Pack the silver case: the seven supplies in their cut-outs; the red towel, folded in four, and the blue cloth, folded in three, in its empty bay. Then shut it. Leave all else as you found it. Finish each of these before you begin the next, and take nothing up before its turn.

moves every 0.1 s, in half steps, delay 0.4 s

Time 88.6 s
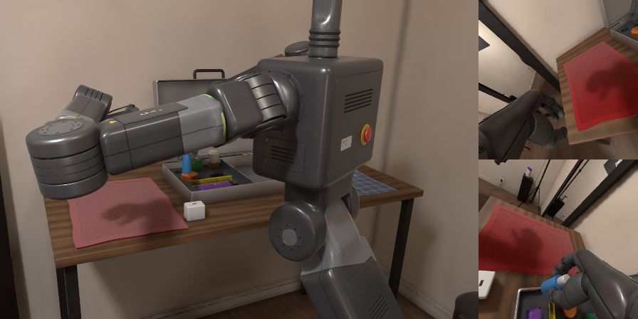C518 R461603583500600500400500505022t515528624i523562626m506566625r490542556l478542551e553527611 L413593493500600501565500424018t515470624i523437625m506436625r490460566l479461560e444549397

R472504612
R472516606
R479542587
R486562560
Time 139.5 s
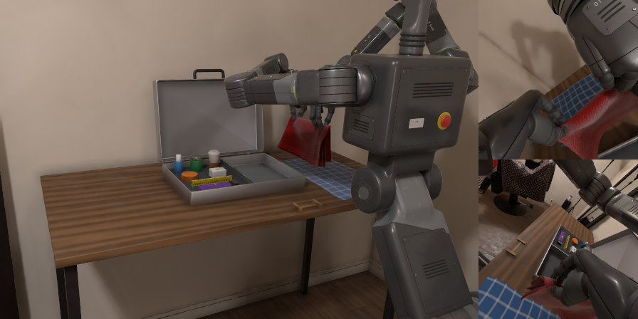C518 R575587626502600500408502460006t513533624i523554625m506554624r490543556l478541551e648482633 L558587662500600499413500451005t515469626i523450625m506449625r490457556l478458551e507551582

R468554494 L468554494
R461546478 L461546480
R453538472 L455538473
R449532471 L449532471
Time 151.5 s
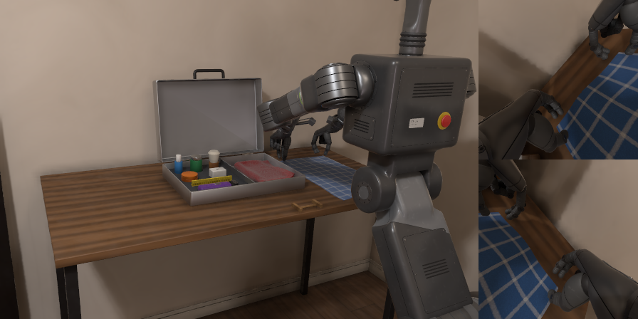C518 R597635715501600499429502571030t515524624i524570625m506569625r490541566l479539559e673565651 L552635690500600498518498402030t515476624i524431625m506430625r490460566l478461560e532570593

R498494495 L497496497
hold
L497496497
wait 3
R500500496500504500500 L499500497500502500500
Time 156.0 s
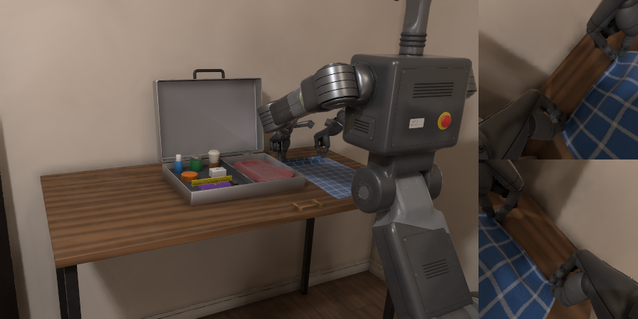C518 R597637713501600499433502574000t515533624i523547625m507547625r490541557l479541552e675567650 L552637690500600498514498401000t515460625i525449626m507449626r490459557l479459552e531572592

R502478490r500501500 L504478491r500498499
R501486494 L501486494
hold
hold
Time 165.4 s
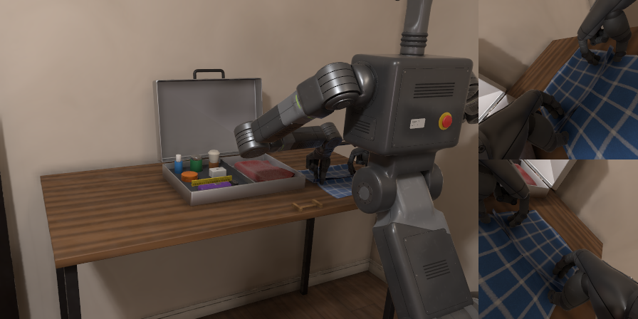C518 R623637652500600500433500574026t514525625i524566626m506566625r490541566l478539560e715565632 L582637631500600501508501400030t515477625i524432625m506432625r490460566l479461560e514585568

Ri499493500m500495500 Lt500493499i499507499m500505500
Rt500505500m500495500 Lt500493499i500508499m500505500
Rt500505500i500493500m500495500 Lt500494500i500508499m500505500
R503506497t500505500i500492499m500495500 L495508496497500501500i499507499m500505500
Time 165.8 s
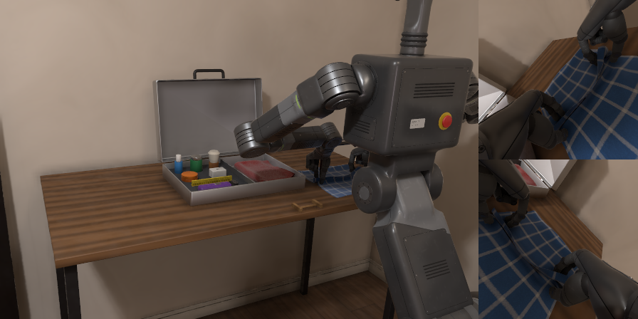C518 R623637652499600500433499574013t515532625i524560626m506560625r490541566l478539560e715565632 L582637631501600501508501400019t515471625i524437626m506438625r490460566l479461560e514585568

Rt500506500i500491498m500494500 Lt500496500i499501499m500505500
Rt500507499m500496499 Lt500494500i499500499m500506500
Ri498495498m499496498 Lt500493499m500504499
Rt501514495i497493497m499493496r500500498l501501498 Lt500494499i500501500m499502499
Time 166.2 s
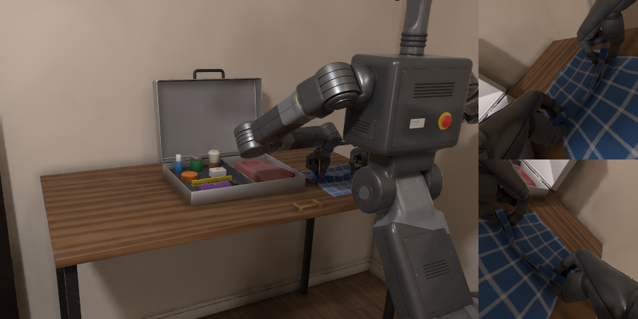C518 R623637653499600501433499574002t515537625i524555627m507555626r490541566l478539560e715565632 L582637632501600502508502400005t515464625i525443626m506444625r490460566l479461560e514585568

Rt502519493i496490496m499490495r500500497 Lt501490496i499505499m499506497r500500499l500500499
Rt502521492i496488495m499489495r500500497l501501497 L497508497t501485494i499508498m499509496r500500497l500500497
Ri496488496r500500497 Lt502481493i498509497m499511495l501500497
R503508499r500500497l500500498 Lr500500497
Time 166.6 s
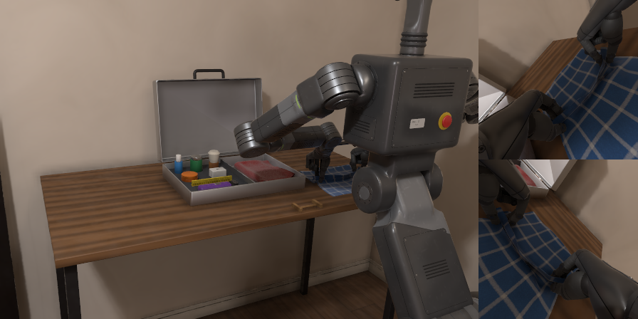C518 R623637653499600501433499574000t514538626i525551626m507554626r490541566l478539560e715565632 L582637632500600501508501400003t515462626i524443625m507446626r490460566l479461560e514585568

Rr500500497l500500498 Lr500500497l501499498
Rr500500497l500500498 Ll501500498
Rl500501498 Lr500500497l500500498
Rr500501497l500501498 Lr500500497l500500498
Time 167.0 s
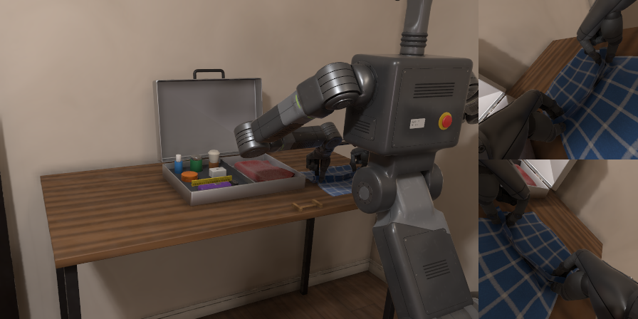C518 R623637652499600501433499574000t514538625i525551626m507553626r490541562l479540556e715565632 L582637631500600501508501400000t515461625i524445625m507446626r490460563l479461557e514585568

Rl500501498 Ll500500498
R503506499r500501498l500501498 Lr499499498l500499498
R503500499r500501498l500501498 L496502498
R501492498 L496492498499500502500l500499499
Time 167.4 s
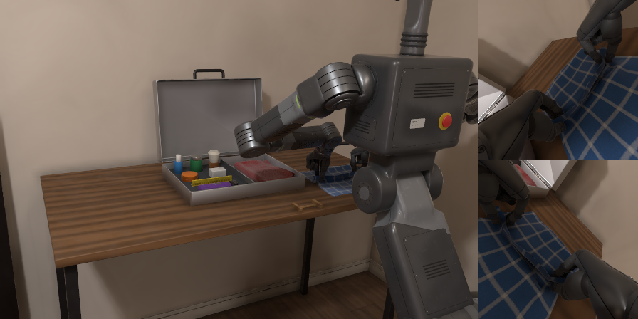C518 R623637652499600501433499574000t514538625i525551626m507553626r490541559l479540554e715565632 L582637631500600501508501400000t515461625i523445625m507446626r491460560l479461554e514585568

R500478500501500498500r499501499 L496480498r500499499l500499499
R498466499 L498468499
R499462497 L498462499r500499499l500499499
R497462497r500501500 L500460500r500498499
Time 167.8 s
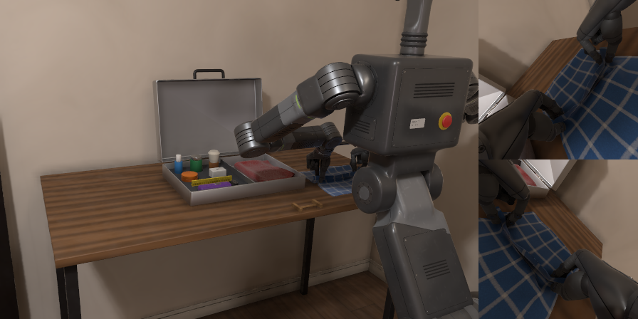C518 R623637652500600500433500574000t514538625i525550626m507553626r490542556l478542551e715564632 L582637631500600501508500400000t515460625i523446625m507447626r490459557l479459552e514585569

R498468499 L500468500
R498476499 L501478498
R499488497 L499488497
hold
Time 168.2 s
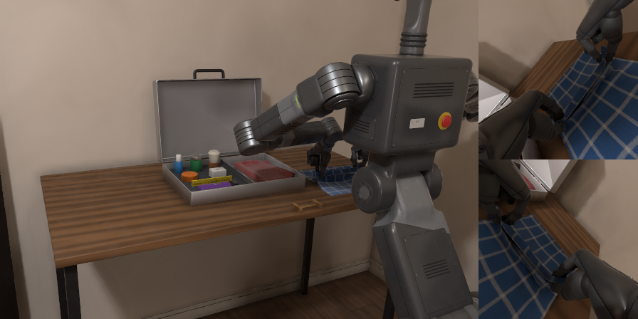C518 R623631652500600501433500575000t514538625i525550626m507553626r490543556l478542551e716562633 L582631631500600500508500400000t515460625i523446625m507447626r490458556l478458551e513583570

L498498499
hold
R498498499
hold
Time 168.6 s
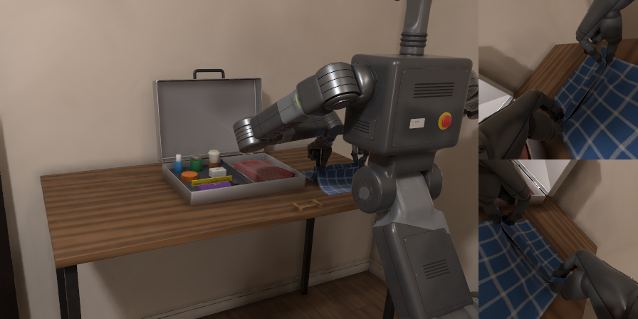C518 R623627652500600501433500575000t514538625i525550626m507553626r490543556l478542551e717561633 L582627631500600500508500400000t515460625i523446625m507447626r490457556l478458551e513582571

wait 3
R497490501 L501492498500498500500
R497480503500498500500 L500482500
R494464508500496500500 L497466501500496500500e500484515
R491452511500494500500 L497452501500494500500e498478519
R488438517500492500500 L497438501500492500500
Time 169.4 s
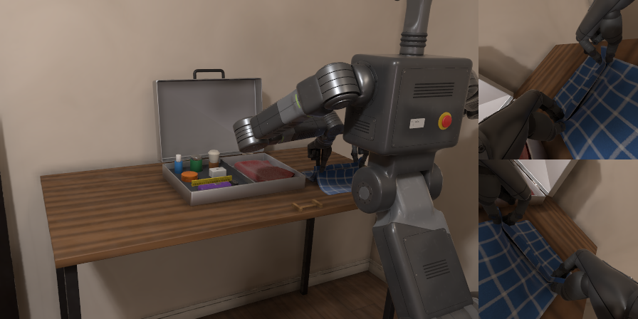C518 R623627652500600501433500574000t514538625i525550626m507553626r490543556l478542551e717561633 L582627631500600500509500400000t515460625i523446625m507447626r490457556l478458551e513582571

R487432518500490500500 L497432503500490500500
R489428519500490500500 L498428505500490500500
R487424520500490500500 L498424505500490500500
R487426520500490500500 L498426504500490500500e508466532
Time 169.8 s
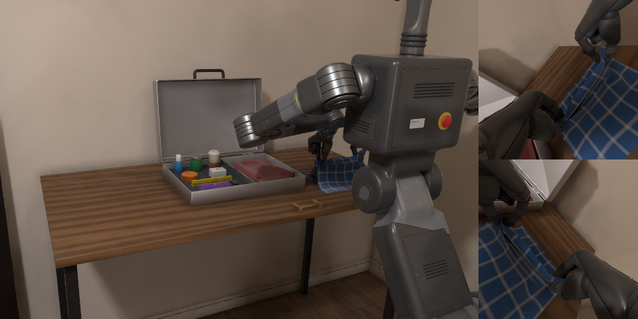C518 R621618655500600501430500572000t514538625i525550626m507553626r490543556l478542551e717557634 L582618632500600500512500401000t515460625i523446625m507447626r490457556l478458551e513578574

R485428519500490500500 L498426504500490500500
R486434516500492500500e490474513 L498436504500492500500
R488444512500492500500 L498444504500492500500
R491458509 L497458501e507474518
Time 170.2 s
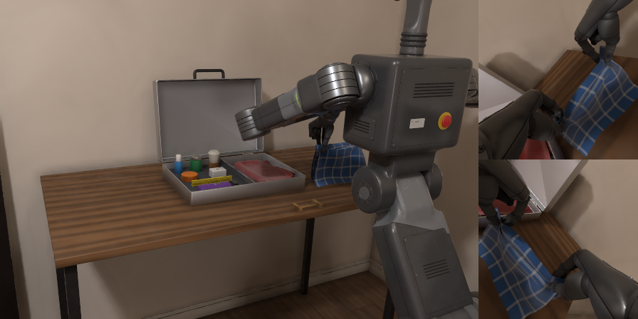C518 R619603659500600500425500567000t514538625i525549626m507553626r490543556l478542551e716552636 L582603633500600500520500402000t515460625i523446625m507447626r490457556l478458551e515573580

R496472505500496500500 L498472499500496500500e501474513
R497484501 L499486497e499482508
hold
hold
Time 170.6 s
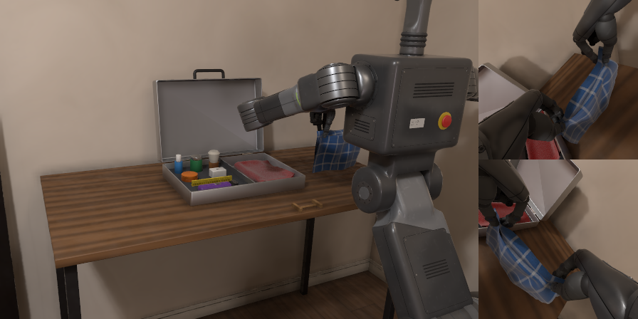C518 R617592663500600500422500563000t514538625i525549625m507553626r490543556l478542551e714548638 L582592634500600500525500403000t515460625i523446625m507447626r490457556l478458551e516567585

hold
hold
B500500506
B500499518
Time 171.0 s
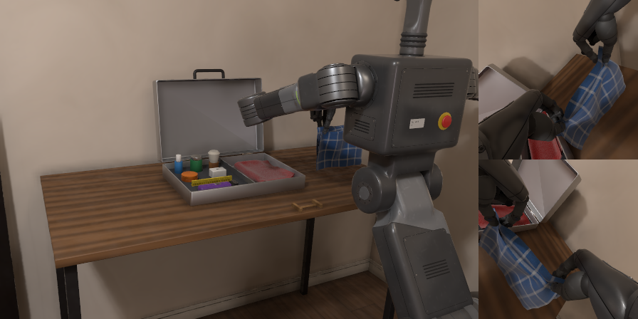C518 R617590663500600500421500562000t514538625i525549625m507553626r490543556l478542551e714547639 L582590634500600500526500403000t515460625i523446625m507447626r490457556l478458551e516565586

B499498532
B498498545
B498497557
B499497565
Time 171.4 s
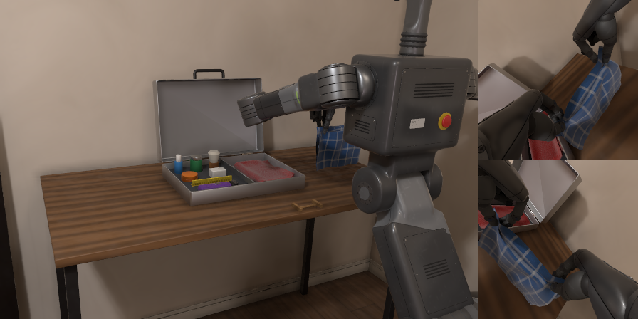C518 R614590663500600500420500560000t514538625i525549625m507553626r490543556l478542551e712547641 L580590634500600500528500404000t515460625i523446625m507447626r490457556l478458551e515565583

B499496570
B498496573
B498496571
B498497568
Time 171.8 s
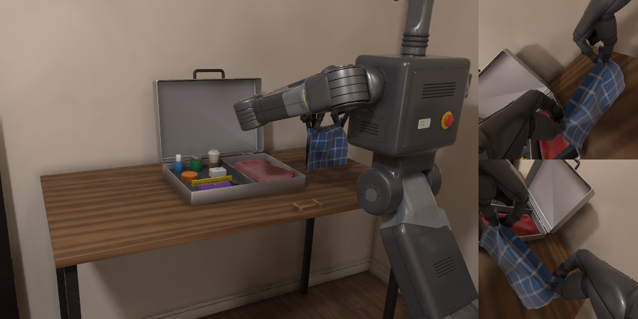C518 R597590661500600500411500546000t514538625i524549625m507553626r490543556l478542551e697547655 L568590627500600500543500410000t515460625i523446625m507447626r490457556l478458551e512565567

B498497561
L499498497 B499497551
B499498539
B499499526
